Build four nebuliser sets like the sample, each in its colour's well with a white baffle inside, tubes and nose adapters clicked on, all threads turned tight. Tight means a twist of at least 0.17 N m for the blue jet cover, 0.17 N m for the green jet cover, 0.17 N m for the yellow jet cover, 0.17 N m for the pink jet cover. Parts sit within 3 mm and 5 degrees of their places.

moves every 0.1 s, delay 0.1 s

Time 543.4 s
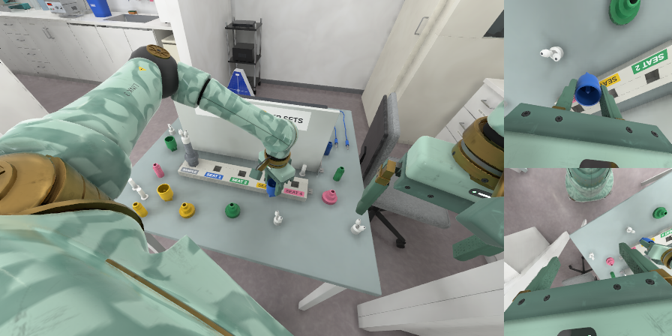C548 R555563280500600500416500554110e606501230 L514625344500600500448500585041e450536348 E539548

L452497529500511501500
L452496529500511501500e458499490
L451496529500512500500e461498488
L452496530500512500500
L452496529501512501500
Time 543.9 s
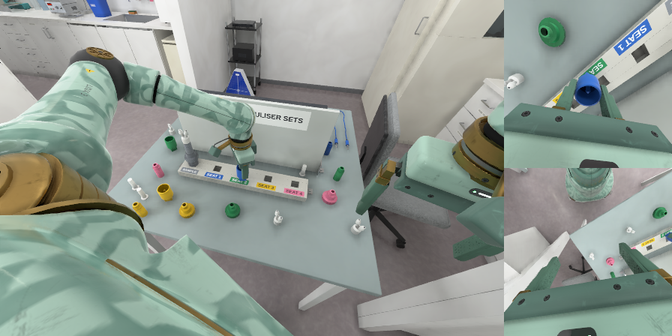C548 R555563280500600500416500554110e606501230 L489624359500600500467500594041e426536344 E539548

L455497527501511501500
L460498525500510501500
L471505518500507500500
L483510510501504500500
L493509504501502500500
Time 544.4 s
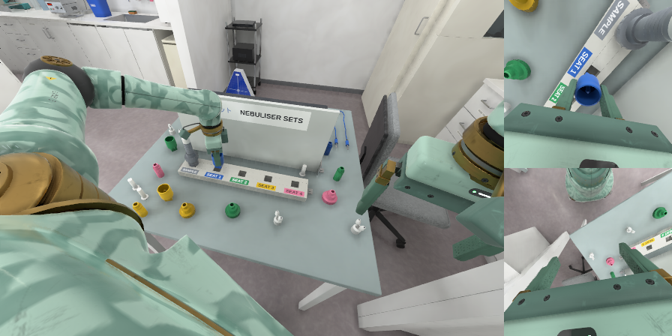C548 R555563280500600500416500554110e606501230 L468624373500600500484500599041e413538338 E539548

L498504501
hold
L501501499
hold
hold
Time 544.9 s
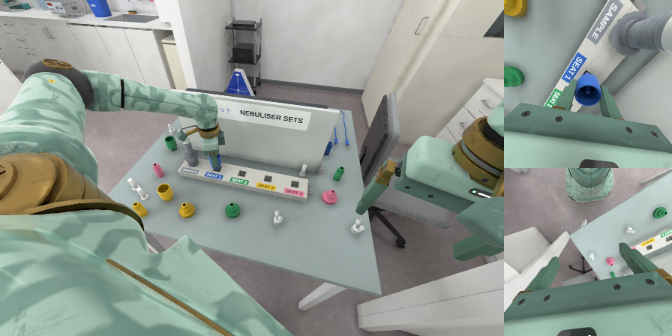C548 R555563280500600500416500554110e606501231 L466626374500600500486500599041e412539338 E539548

hold
L500506499499500500500
L501513499
L501516500
L501513500
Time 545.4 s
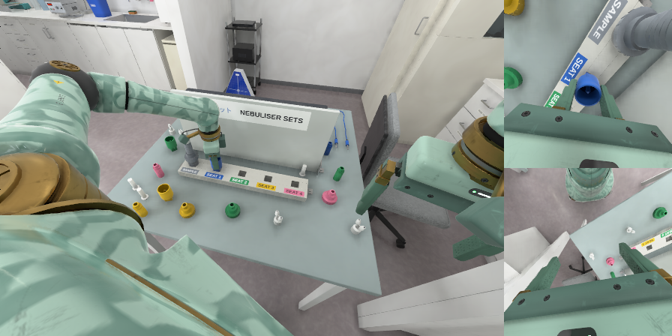C548 R555563280500600500416500554110e606501230 L466630374500600499486501599041e414540338 E539548

L500508500
hold
hold
hold
L500501499500500500515
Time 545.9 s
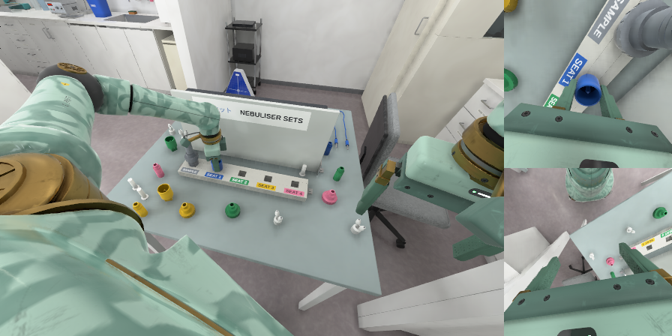C548 R555563281500600500416500554110e606501231 L466633374500600499486501599041e415541339 E539548

hold
hold
L500499500
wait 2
L500490500
L500479499
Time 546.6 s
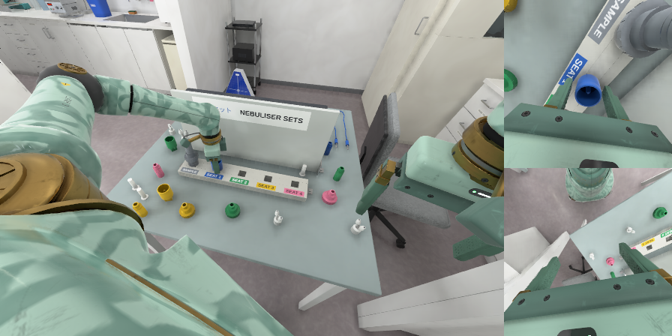C548 R555563280500600500416500554110e606501230 L466633374500600499486501599056e415541339 E539548

L497466496500499499500
L493460492500497498500
L485468484500495497500
L475480476500493496500
L465487473501492495500
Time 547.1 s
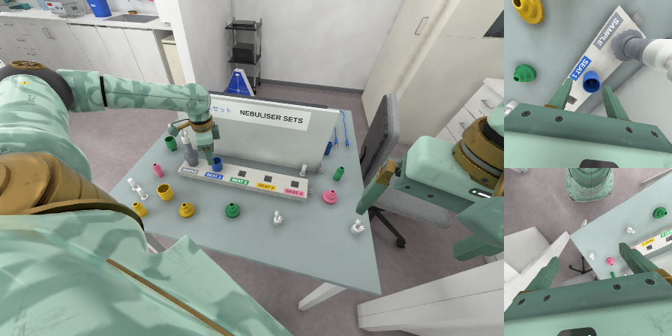C548 R555563280500600500416500554110e606501230 L462617369504600500481501598056e406538333 E539548

L458488474501493494503
L453492482501496497500e464512453
L452498494500497501500
L456506512498497504500
L461511529498496505500
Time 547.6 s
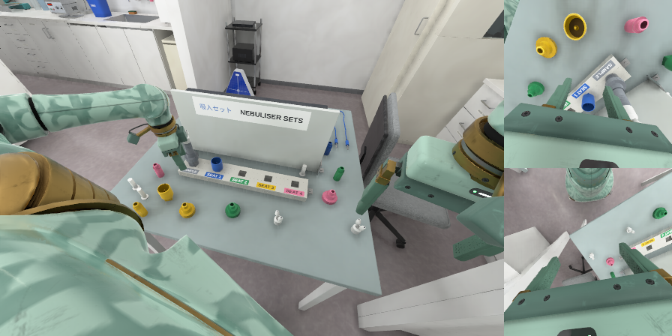C548 R555563280500600500416500554110e606501231 L440613362508600503472500596059e386542312 E539548

L468510541499494502500
L472508546501491498500
L475505549503489494500
L477504550504489493503
L477504551505488493500
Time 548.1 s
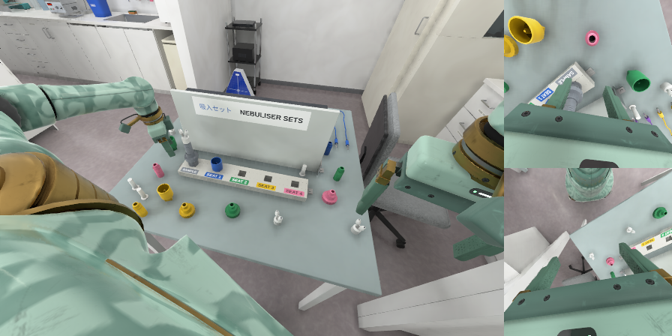C548 R555563280500600500416500554110e606501230 L425618383511599504459501591060e390541318 E539548

L478504551505488494500
L479503548505489494500
L482504543505490495500
L487510530505493496500
L494515518503496498500
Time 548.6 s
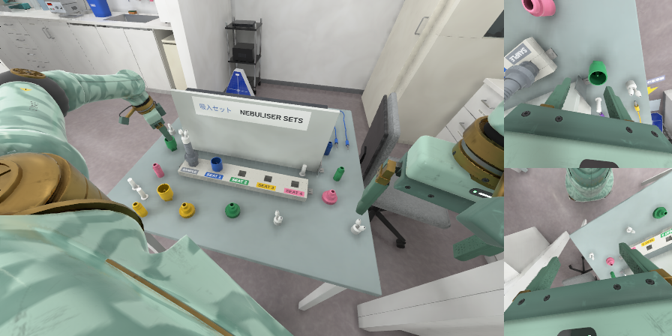C548 R555563280500600500416500554110e606501230 L414620407520597513442501582062e403540331 E539548

L497512508
L500506503
hold
L500500499
hold
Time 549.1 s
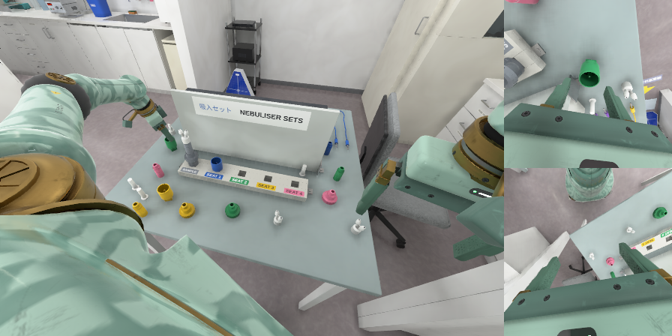C548 R555563280500600500416500554110e606501230 L413625410521597515441500581062e409543335 E539548

hold
hold
L500505500
L499511500501499500492
L499518500e505513502
L500522500e508518502
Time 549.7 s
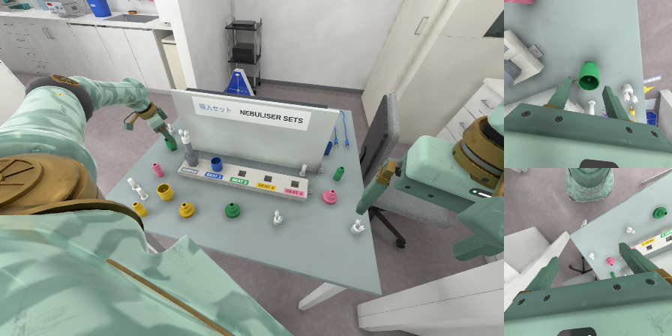C548 R555563280500600500416500554110e606501230 L413628410520597516440500580054e410544335 E539548

L500519499e508516503
L500512500e506511502
L500505500
hold
hold
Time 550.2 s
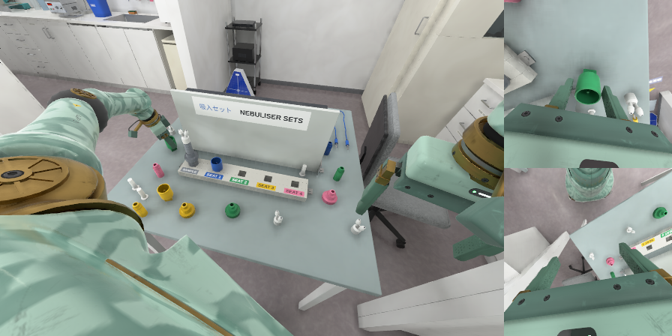C548 R555563280500600500416500554110e606501230 L413635410520597516440499580054e413551336 E539548

L500499499500500500484
hold
hold
hold
L500499500500500499495
hold
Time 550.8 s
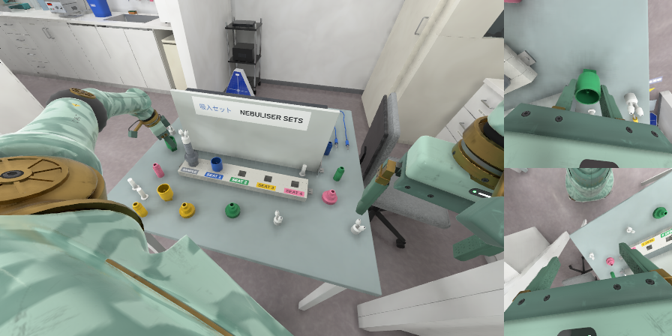C548 R555563280500600500416500554110e606501230 L413635410520597516440500580041e413551336 E539548

L500500500500500500500
hold
hold
L500489498
L501480494
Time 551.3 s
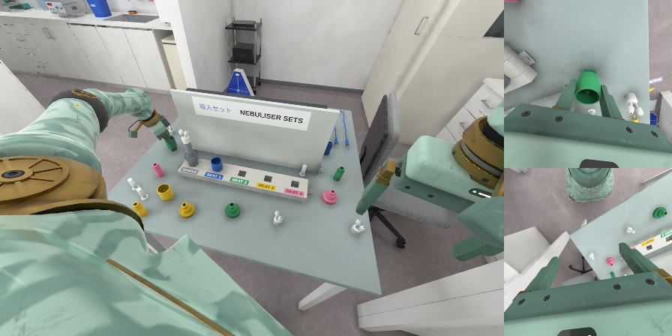C548 R555563280500600500416500554110e606501230 L413635410521597516440500580041e413551336 E539548

L503476482499497501500
L508478467499495501500
L512481455499493501500
L516484448499492500500
L520488447499491500500
